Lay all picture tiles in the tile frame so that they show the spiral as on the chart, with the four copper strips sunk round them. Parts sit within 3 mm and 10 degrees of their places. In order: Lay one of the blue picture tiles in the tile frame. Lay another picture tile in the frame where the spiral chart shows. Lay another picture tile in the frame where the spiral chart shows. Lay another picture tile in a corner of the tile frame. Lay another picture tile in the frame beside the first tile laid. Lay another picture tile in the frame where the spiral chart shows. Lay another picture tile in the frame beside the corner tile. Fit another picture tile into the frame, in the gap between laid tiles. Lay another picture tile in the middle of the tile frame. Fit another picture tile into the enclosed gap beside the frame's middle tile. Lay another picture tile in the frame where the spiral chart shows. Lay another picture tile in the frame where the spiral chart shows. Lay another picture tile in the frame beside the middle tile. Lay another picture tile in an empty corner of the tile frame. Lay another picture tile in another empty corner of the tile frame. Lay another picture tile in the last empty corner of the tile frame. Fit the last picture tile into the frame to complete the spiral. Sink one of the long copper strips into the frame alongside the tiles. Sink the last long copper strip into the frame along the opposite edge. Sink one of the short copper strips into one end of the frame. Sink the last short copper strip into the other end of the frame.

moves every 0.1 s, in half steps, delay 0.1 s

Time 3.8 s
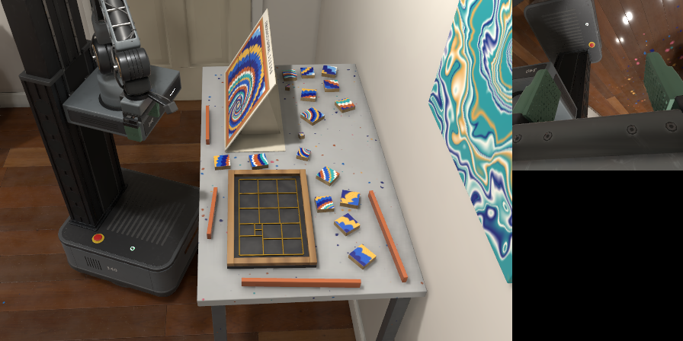C545 R430737528500600500468500405094e400660602

hold
R500496500
R500484500e500484500
R500468500e500466500
R500454500e500456500
R500446500e499456503
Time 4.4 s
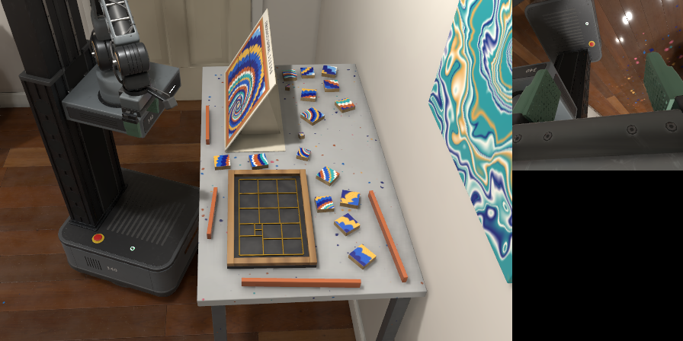C545 R430732528500600499468499405094e400657602

R500450500e499458503
R500458500e500460500
R500460500e500460500
R500460500e500458500
R500460500e500458500
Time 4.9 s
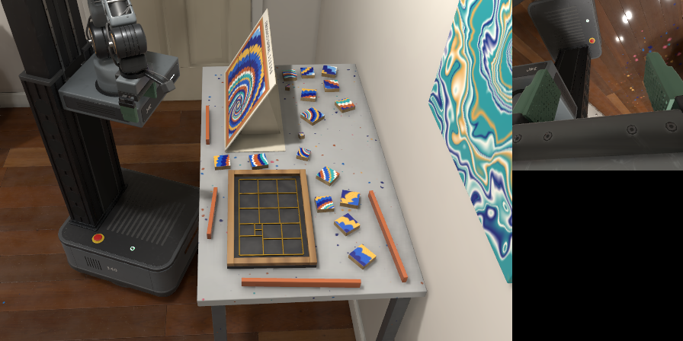C545 R430720528500600500468500405094e400646603

R500460500e500458500
R500464500e501458497
R500474500e502462495
hold
hold
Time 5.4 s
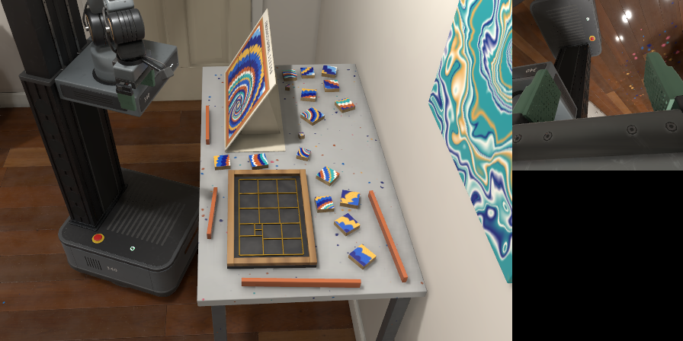C545 R430711528500600500468500405094e400635602

hold
hold
hold
R513510504500490500471
R530526509502478499500
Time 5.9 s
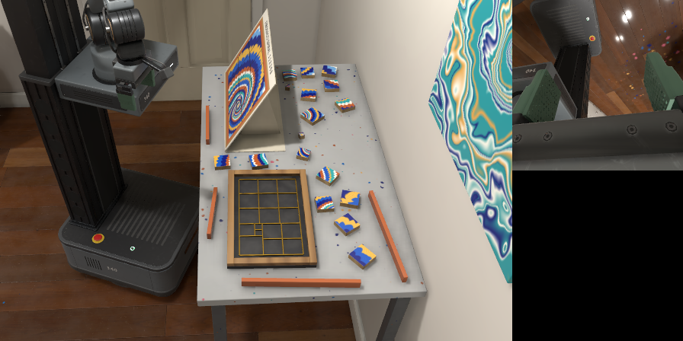C545 R430711528500600500469500405094e400634602

R556550516504458500500
R578570520504440500500
R592584524504428500500
R598588528506424499500
R599590530507422496500
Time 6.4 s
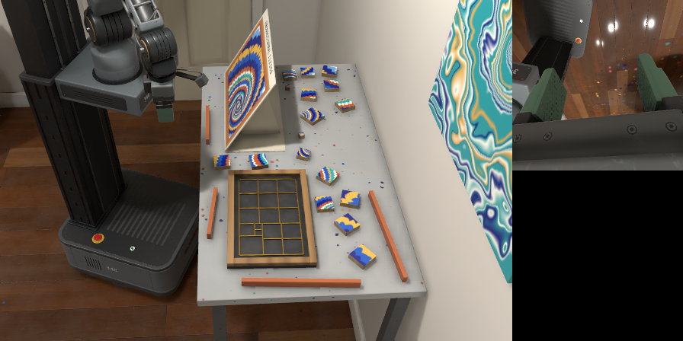C545 R451730534498600504524504403070e410638592

R600590527506422495500
R600590527506422495500
R601592529506422495500
R601592529507422492500
R600592527507422492500
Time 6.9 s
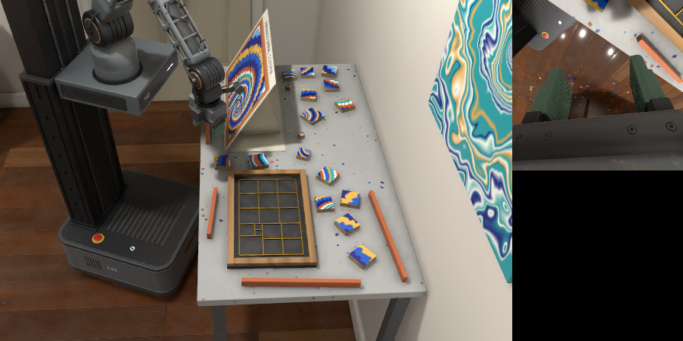C545 R474752541497600509577508437065e426647582

R600592527507422492500
R600590527509424491500
R597586526508426489500
R586580523506434490500
R566560518504450491500
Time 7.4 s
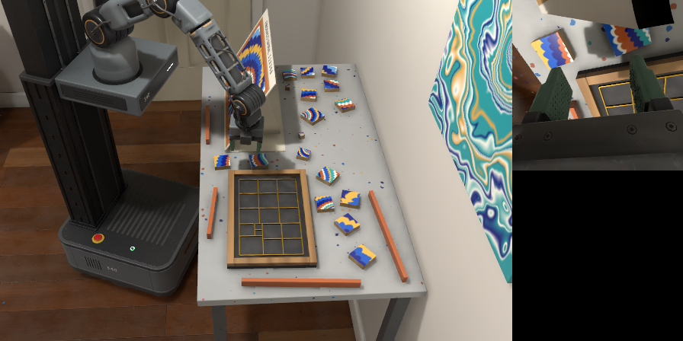C545 R500775548496599514600504501065e448668577

R542538512503468494500
R520516503502484495500
hold
R502500499
hold
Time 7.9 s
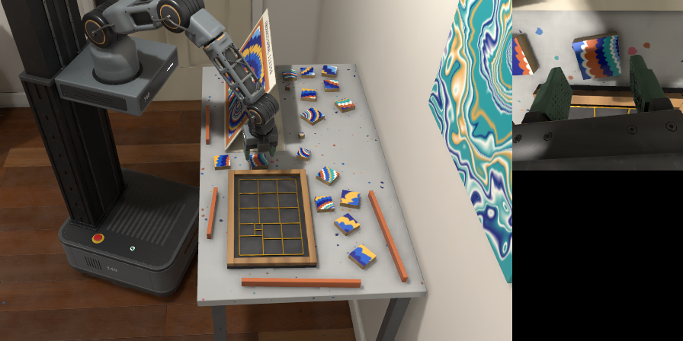C545 R508782550497599515598500522065e455678576

R500502500
R499516503
R498530505
R499538507
R499534507
R500524504
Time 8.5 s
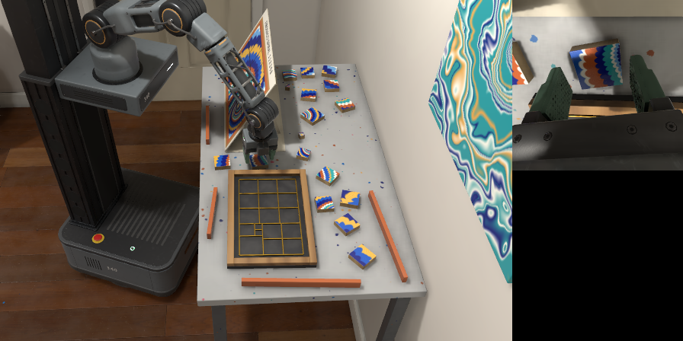C545 R508787551497599515598500522065e456681576

R501512502
hold
hold
R500500500500500500480
hold
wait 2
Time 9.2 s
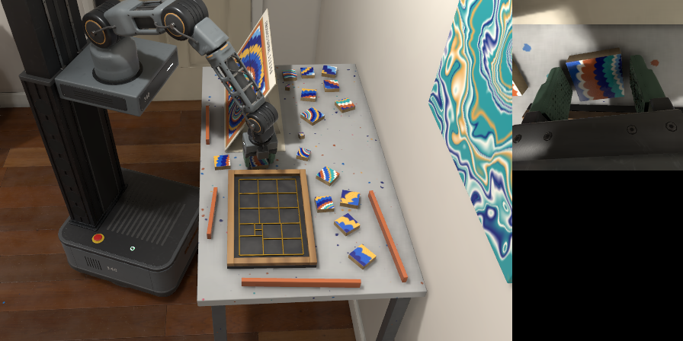C545 R508791552497599515598500522065e457683575

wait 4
R500500500500500500494
hold
hold
R500482500
R499464498500502500500
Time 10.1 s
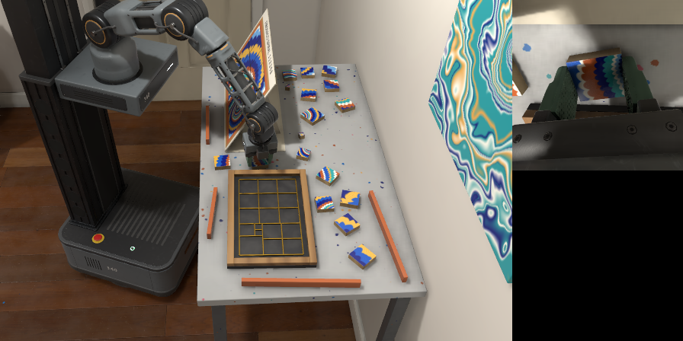C545 R508791552497599515598500522051e457683575

R498452488500512500500
R497452472501524502500
R495466446500548500500
R491484426500568500500
R489494409500582500500
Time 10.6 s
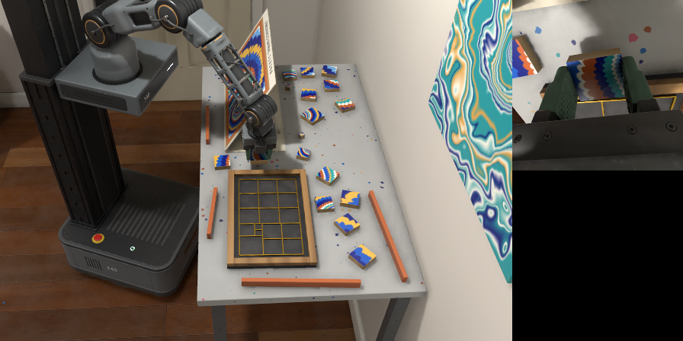C545 R507781546500599516600500503051e453678574

R489498404500586500500
R488502403500588500500
R488502403500588500500
R488502403498588501500
R488502403498586501500
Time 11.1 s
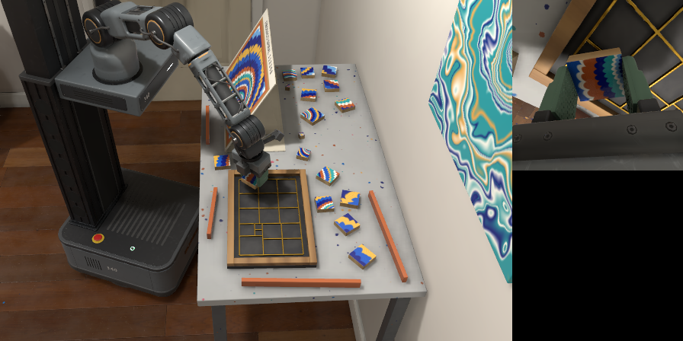C545 R504780521511599512572500431051e448684563

R488506407500584500500
R489508413499578498500
R491510435497558499500
R495510460498536501500
R497508481500518500500
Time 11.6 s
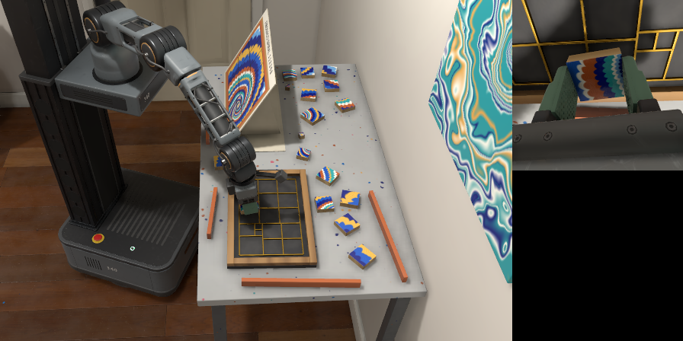C545 R501781498516599502511500401051e444695555

R499502494
hold
hold
hold
hold
R504502498
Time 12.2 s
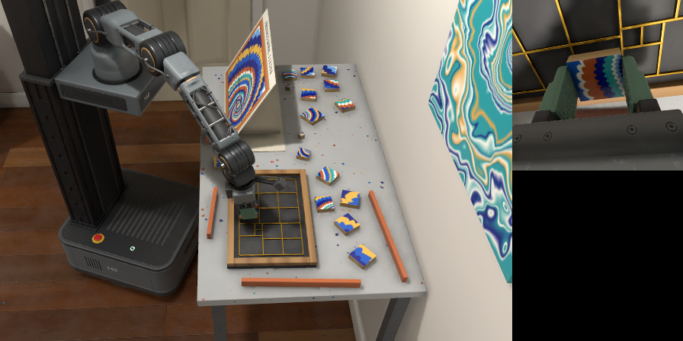C545 R501782496516599500503500400051e444698554

R505504497
R504506498
R502508499
R500514500
R500518500
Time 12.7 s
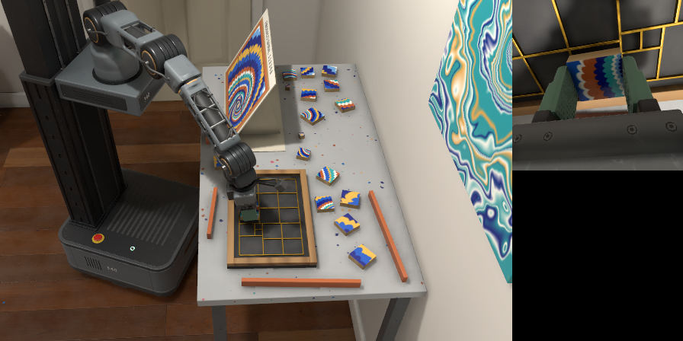C545 R502784495516599500503500400051e444700554

R500518500
R500514500
R500510500
hold
hold
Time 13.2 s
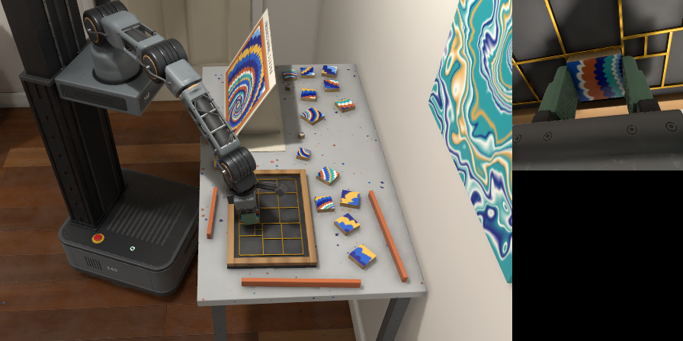C545 R502787495516599500503500400051e444703554

R500500500500500500510
R500500500500500500506
hold
hold
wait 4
R500484500
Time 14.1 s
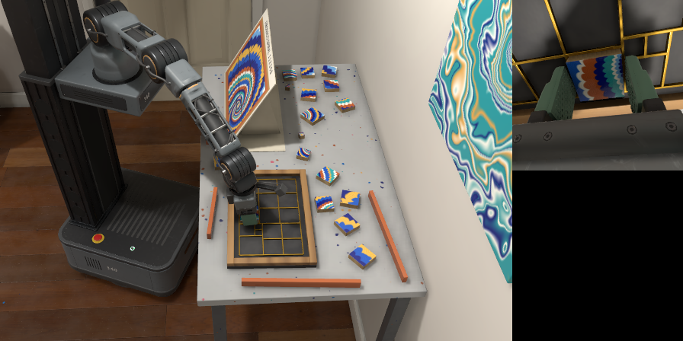C545 R502788495516599500503500400057e444703554

R499466503500502500505
R495458512501510502500
R490464528504520503500
R480478553506540503500
R470492577508558507500
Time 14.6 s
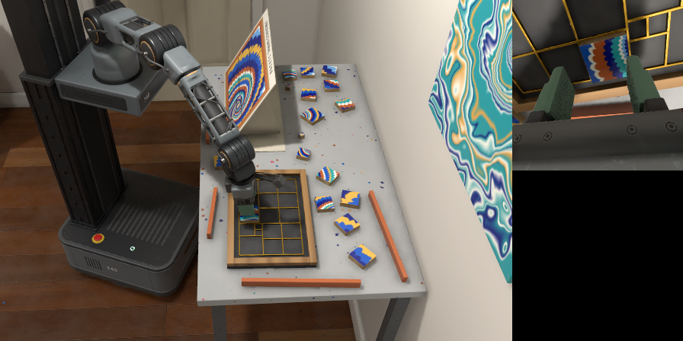C545 R500780499515599500492501400062e444694555

R464498591509568509500
R462500596509572509500
R463500598507572510500
R461500599507574510500
R462500596506574508500
